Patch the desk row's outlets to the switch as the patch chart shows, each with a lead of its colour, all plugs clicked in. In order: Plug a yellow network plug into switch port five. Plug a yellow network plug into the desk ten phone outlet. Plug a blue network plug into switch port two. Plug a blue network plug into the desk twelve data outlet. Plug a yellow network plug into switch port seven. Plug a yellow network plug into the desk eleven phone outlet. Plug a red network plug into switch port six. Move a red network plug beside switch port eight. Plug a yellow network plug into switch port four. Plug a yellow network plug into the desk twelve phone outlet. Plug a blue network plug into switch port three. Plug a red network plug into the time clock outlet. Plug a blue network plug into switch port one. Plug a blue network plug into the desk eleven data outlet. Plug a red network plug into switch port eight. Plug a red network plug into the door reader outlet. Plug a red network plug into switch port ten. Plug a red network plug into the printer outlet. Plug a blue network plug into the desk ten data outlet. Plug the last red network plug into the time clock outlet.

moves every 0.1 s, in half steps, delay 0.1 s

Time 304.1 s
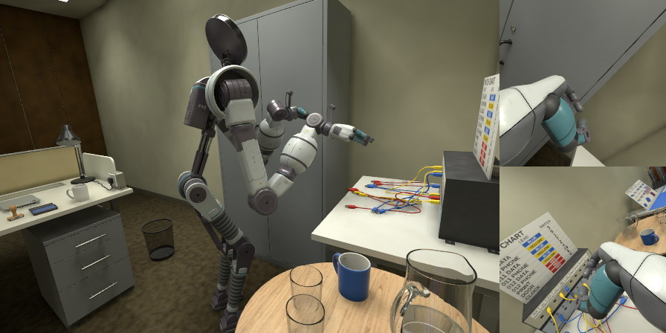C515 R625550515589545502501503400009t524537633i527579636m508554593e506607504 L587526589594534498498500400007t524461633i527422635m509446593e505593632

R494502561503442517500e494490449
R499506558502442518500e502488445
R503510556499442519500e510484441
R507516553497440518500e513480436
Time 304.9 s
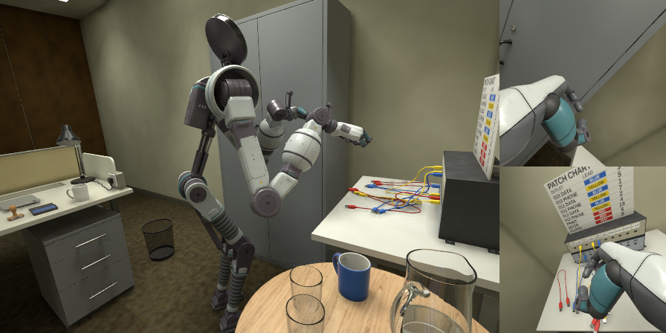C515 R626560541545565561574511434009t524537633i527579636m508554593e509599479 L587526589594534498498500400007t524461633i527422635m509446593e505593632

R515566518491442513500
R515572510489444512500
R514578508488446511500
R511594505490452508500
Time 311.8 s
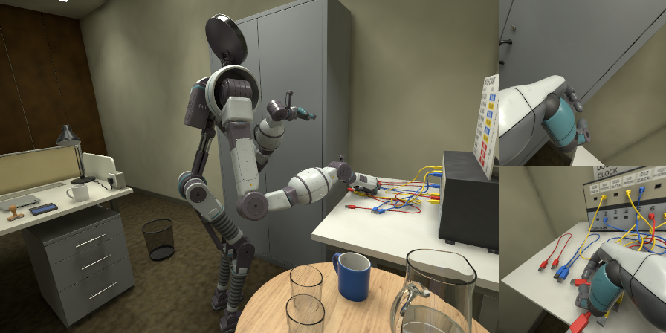C515 R640621547530573561590500456001t524542633i527573636m509554592e495603483 L587526589594534498498500400007t524461633i527422635m509446593e505593632

Rt503519490i504481489m500500496
Rm500500496
Rt503519490m500500496
Ri502481489m500500496
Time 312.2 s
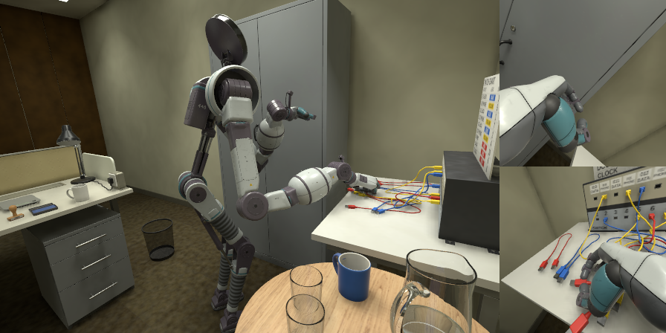C515 R640621547530573561590500456000t523543633i528572636m509554587e495603484 L587526589594534498498500400007t524461633i527422635m509446593e505593632

Rt504520490m500500496
hold
Rm500500496
hold
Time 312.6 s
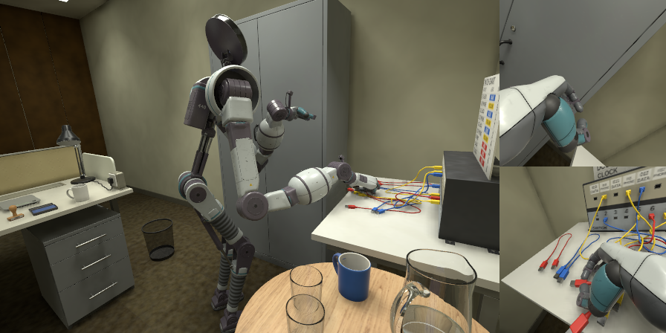C515 R640621547530573561590500456000t523543633i529572636m509554583e495603483 L587526589594534498498500400007t524461633i527422635m509446593e505593632

hold
R498480499i502481488m500501498
R497452498
R488424482500504500500
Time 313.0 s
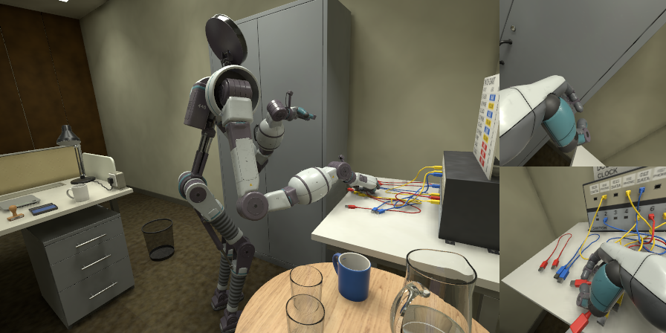C515 R640618547530573561590500456000t523543633i529572636m509555579e496603483 L587527589594534498498500400007t524461633i527422635m509446593e505593632

R479408463500510500500e497492483
R471414448499524502500e481502506
R470432435499540502500e469518544
R474454433499552502500e466528574
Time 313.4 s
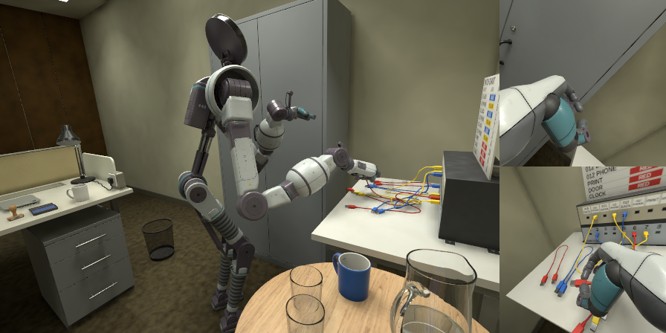C515 R636600538538574556583500444000t523543633i529572636m509555579e492604485 L587526589594534498498500400007t524461633i527422635m509446593e504593632

R480468435499556502500e477524572
R483480437496556502500e495512543
R489488436496558502500e512502511
R493492437499558502500e525504517
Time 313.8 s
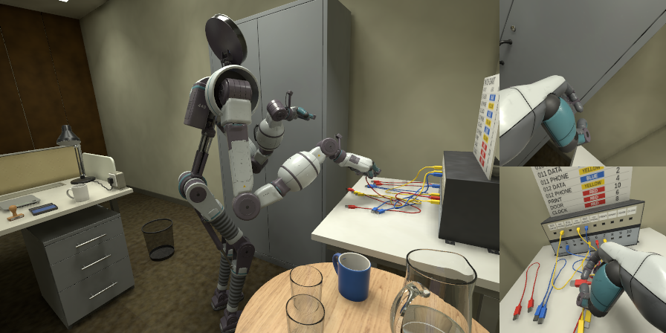C515 R631593522556574536554500416000t523544633i529572636m509555578e489607494 L587527589594534498498500400007t524461633i527422635m509446593e505593632

R496496439498558503500e539502515
R501500442498560503500e548502522
R507500441498560503500e553502542
R511506442498558503500e562500541
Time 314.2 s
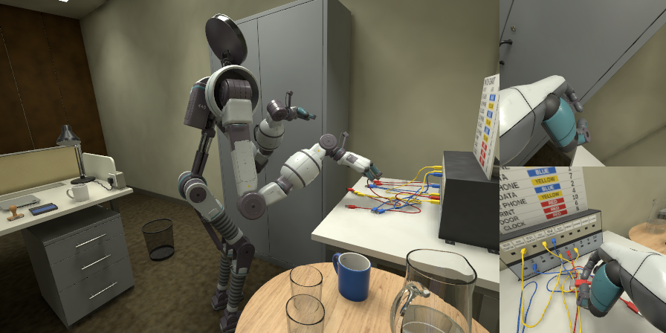C515 R631592508566575510513501401000t523544633i529572636m509555578e498608500 L587526589594534498498500400007t524461633i527422635m509446593e505593632

R514506441498558503500e569498541
R519508438499560504500e574496547
R524510438500560503500e581490552
R530516436499558504500e584484547
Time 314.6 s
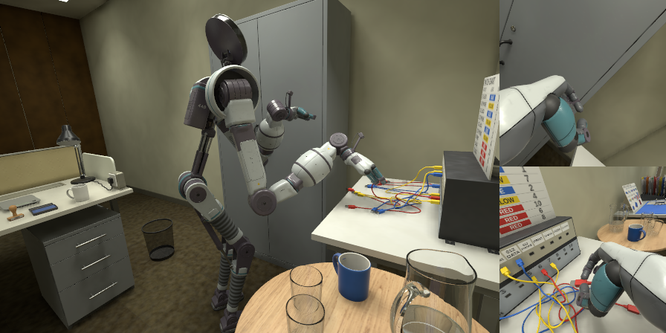C515 R634594493562576482471501404000t523543633i529572636m509555578e512607509 L587526589594534498498500400007t524461633i527422635m509446593e505593632

R537520433499556504500e592478540
R550524428499552502500e597472529
R560530425499544502500e596466516
R565532431500528503500
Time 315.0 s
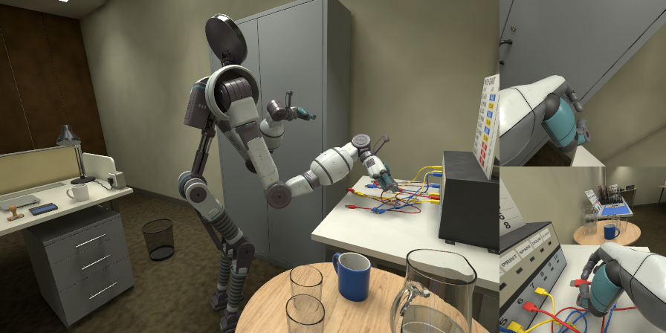C515 R642599477549577460436501423000t523544633i529572636m509555578e532601516 L587527589594534498498500400007t524461633i527422635m509446593e505593632

R566528441500512500500e563470517
R554524457e544478524
R543516474
R526508484
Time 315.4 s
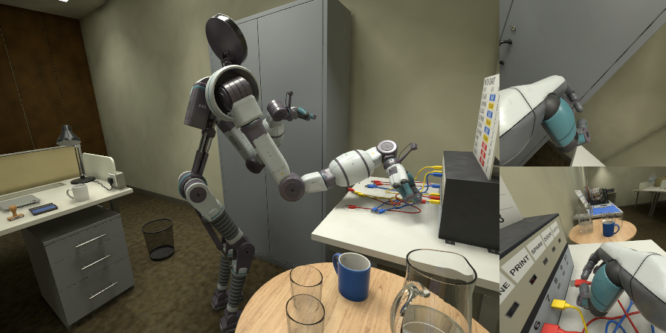C515 R655605466544578455429500430000t523544633i529572636m509555578e543596518 L587526589594534498498500400007t524461633i527422635m509446593e505593632

hold
hold
hold
hold
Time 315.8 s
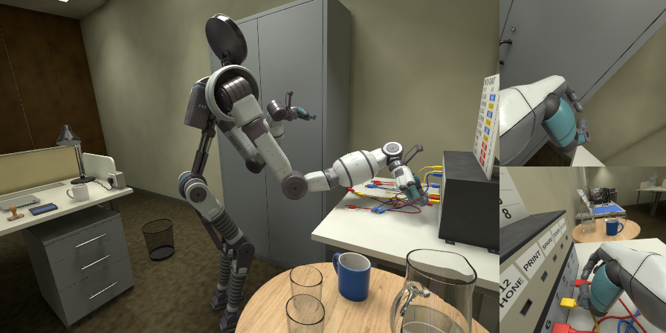C515 R657606464545577455429500429000t523544633i529572636m509555578e544595518 L587527589594534498498500400007t524461633i527422635m509446593e505593632

R504500501502502501500
R509500497502504504500
R512498496504504505500
R511500495
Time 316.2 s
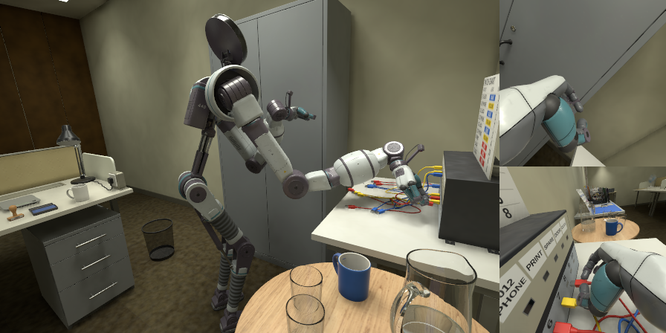C515 R658606464543579455428500430000t523544633i529572636m509555578e547593518 L587526589594534498498500400007t524461633i527422635m509446593e505593632

R510498492e515492510
R507500493e511494515
R505500496
hold
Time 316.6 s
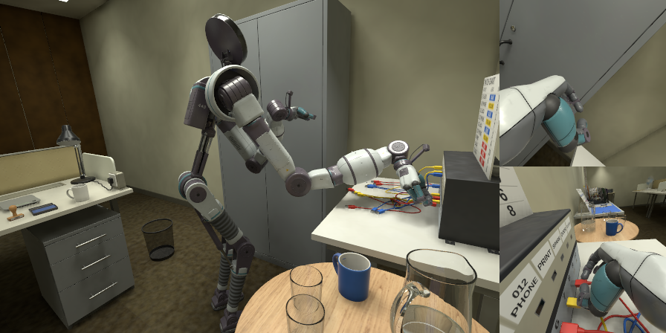C515 R660606463542580456428500431000t523544633i529572636m509555578e549592520 L587526589594534498498500400007t524461633i527422635m509446593e504593632

hold
hold
hold
R504500498
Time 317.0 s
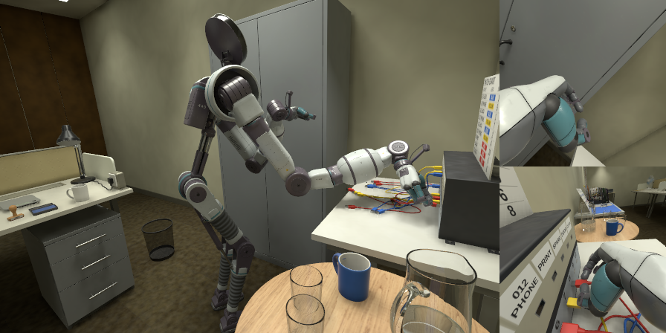C515 R660606463542579456428500431000t522544633i528572636m509555578e549592520 L587526589594534498498500400007t524461633i527422635m509446593e504593632

R508500496499502502500
R512500494
R515502493
R516504491
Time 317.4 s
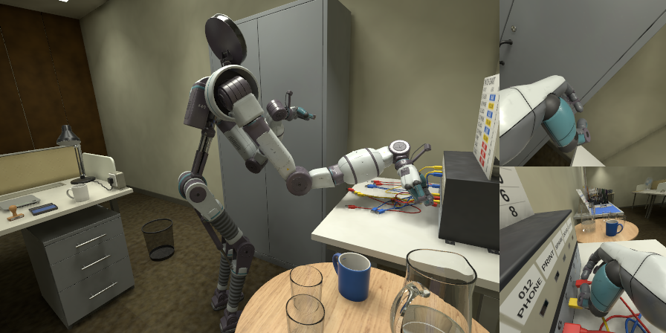C515 R661605463541580456427500431000t522544633i528573636m509555578e550591520 L586526589594534498498500400007t524461633i527422635m509446593e504593632

R517506490497500500500
R515506489
hold
hold
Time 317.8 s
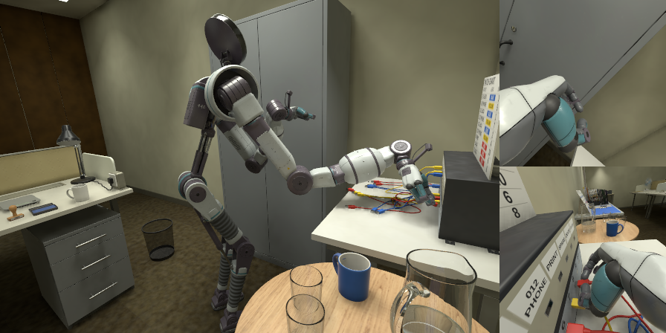C515 R662605462541579455427499432000t521545632i528573636m509555578e551591520 L586526590594534498498500400007t524461633i527422635m509446593e504593632

hold
R512508494500500500500
R512508494498502499500
R512510494497506498500
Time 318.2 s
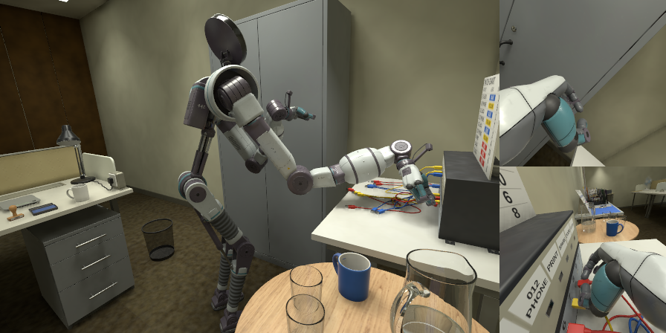C515 R662605462542579454426500432000t521545632i528573636m509555578e551591520 L586526589594534498498500400007t524461633i527422635m509446593e504593632

R512512494495508497500
R510512492495508497500
R513512492497506498500
R516512487
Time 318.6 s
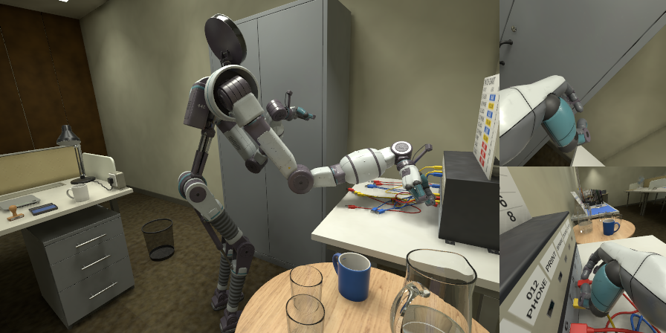C515 R662605462541576450423500436000t520545632i528573636m509555578e552590521 L586526590594534498498500400007t524461633i527422635m509446593e504593632

R519512484
R503506500500500500500
hold
hold
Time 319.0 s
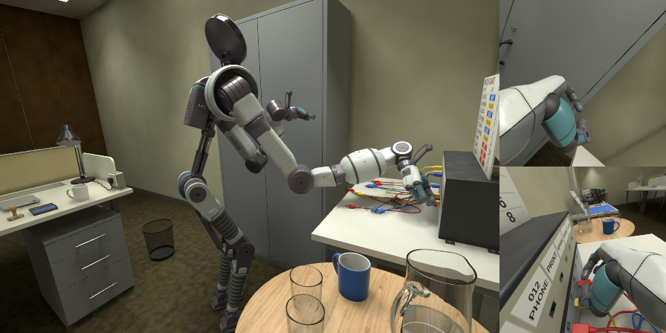C515 R663605462542576450423501437000t521545632i529573636m509555578e552590521 L587527589594534498498500400007t524461633i527422635m509446593e505593632

R501504498
hold
hold
hold
R503504500t504513494i501485492
